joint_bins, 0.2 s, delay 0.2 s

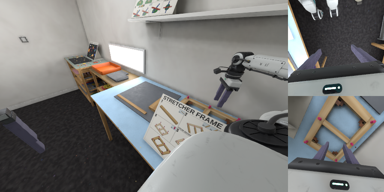R joints 66 120 -76 79 -77 86 -67, 138 -727 974, 0 0 -100, 45 -89 0, 60. L joints 111 31 -87 99 -70 100 -110, 426 113 1087, 0 0 -100, 0 100 0, 128. Torso joints 364. Base. Head -45 35. Camera 132 -62 1350, 58 -58 -57, -71 -71 0

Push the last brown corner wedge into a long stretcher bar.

131 126 122 131 127 122 99 114 128 128 128 128 128 128 128 255 128 128 128 128 128 128
